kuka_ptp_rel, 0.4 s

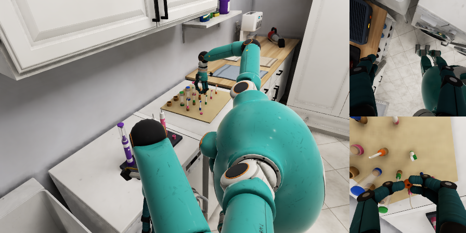R joints 78 120 -92 87 -59 66 21, 304 -649 108, 10 8 -99, -72 69 -2, 8, tips 0 -14 130, 12 10 130, -12 12 131. L joints 70 112 -20 136 -50 100 -34, 246 312 277, 0 1 -100, 0 -100 -1, 126, tips 0 75 145, 12 -74 147, -12 -74 147. Torso joints 466. Base. Camera 94 605 772, 25 -79 -55, -96 -26 -7

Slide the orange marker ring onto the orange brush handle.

R: PTP_REL {A1 0.20, A2 0.36, A3 0.95, A4 0.29, A5 -0.34, A6 1.01, A7 0.59}
R: GRIP(0.0)
R: SET_middle({middle_x 0.0, middle_y -0.3, middle_z -1.1})
L: PTP_REL {A1 -0.01, A2 0.06, A3 -0.02, A4 0.01, A5 0.01, A6 -0.04, A7 -0.05}
